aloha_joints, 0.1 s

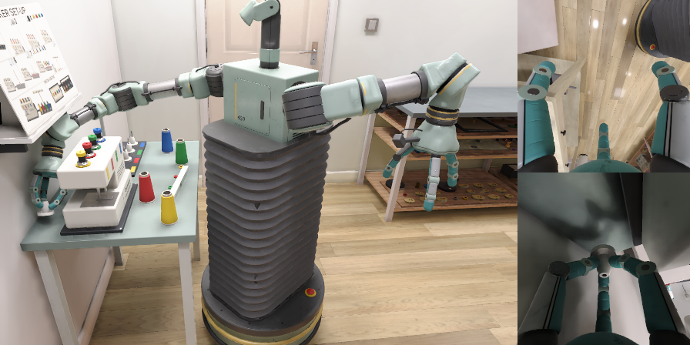R joints 73 50 -83 65 119 -55 -63, 672 -331 65, 45 41 -79, -1 89 46, 17, tips 0 -16 146, 15 8 146, -14 8 145. L joints 107 24 65 110 24 127 86, 162 587 310, 0 0 -100, 0 -100 0, 142, tips 0 82 147, 71 -41 147, -71 -41 147. Torso joints 272. Base. Camera 939 796 698, -66 -59 -46, -68 73 3
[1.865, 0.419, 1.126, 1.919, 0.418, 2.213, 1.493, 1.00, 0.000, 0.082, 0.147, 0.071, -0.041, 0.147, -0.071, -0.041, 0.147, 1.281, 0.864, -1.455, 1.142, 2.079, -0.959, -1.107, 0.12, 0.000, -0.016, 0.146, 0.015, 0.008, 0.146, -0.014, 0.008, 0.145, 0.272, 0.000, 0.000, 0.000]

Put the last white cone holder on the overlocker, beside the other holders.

[1.865, 0.419, 1.126, 1.920, 0.418, 2.212, 1.492, 1.00, 0.000, 0.082, 0.147, 0.071, -0.041, 0.147, -0.071, -0.041, 0.147, 1.224, 0.937, -1.395, 1.213, 2.092, -0.892, -1.231, 0.01, 0.000, -0.008, 0.142, 0.003, 0.002, 0.140, -0.004, 0.002, 0.140, 0.272, 0.000, 0.000, 0.000]
